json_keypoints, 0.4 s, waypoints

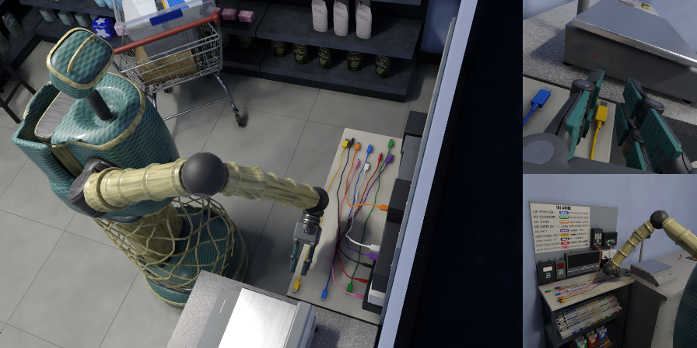R 747 -195 76, 2 -94 -33, -100 -3 1, 26. Base. Camera 1036 -681 1503, -31 46 -83, 92 35 -15
{"arm": {"points": [744.7, -82.3, 116.6, 770.4, -194.7, 76.3, 724.6, -196.0, 76.6]}, "base": [0.0, 0.0, 0.000]}

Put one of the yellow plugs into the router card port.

{"arm": {"points": [751.8, -82.4, 109.3, 773.9, -196.3, 71.2, 728.2, -196.0, 71.2]}}
